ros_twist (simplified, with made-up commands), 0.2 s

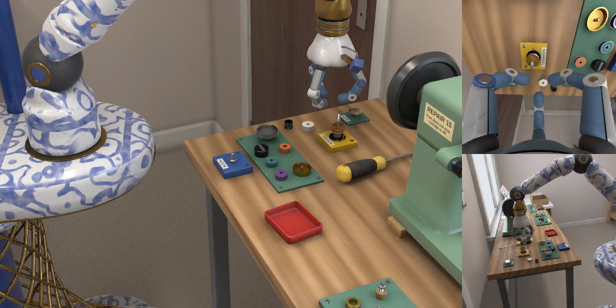R 587 -1 90, 0 0 -100, -98 20 0, 32, tips 0 -24 132, 21 12 132, -20 12 133. Base. Camera 306 -1210 738, 6 85 -53, 100 -8 -3

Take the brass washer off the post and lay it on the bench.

twist: {linear: {x: 0.059, y: -0.046, z: -0.015}, angular: {x: 0.01, y: -0.03, z: 0.69}}
gripper: {position: 0.032}
thumb: {thumb_x: 0.000, thumb_y: 0.000, thumb_z: 0.000}
index: {index_x: 0.000, index_y: 0.000, index_z: 0.000}
middle: {middle_x: 0.000, middle_y: 0.000, middle_z: 0.000}
cmd_vel: {linear: {x: 0.000, y: 0.000}, angular: {z: 0.00}}
